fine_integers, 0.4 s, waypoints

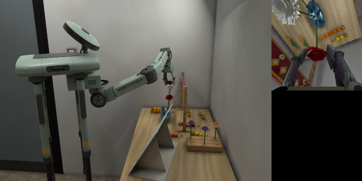R 822 174 272, 15 -7 -99, -57 81 -14, 58. Base. Camera -27 -1615 802, 29 91 -29, 95 -31 -2
82155,17372,27183,-9260,28707,-1686,5827,0,0,0

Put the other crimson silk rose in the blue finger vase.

81984,16790,26400,-9232,28711,-1676,4815,-3,1,1
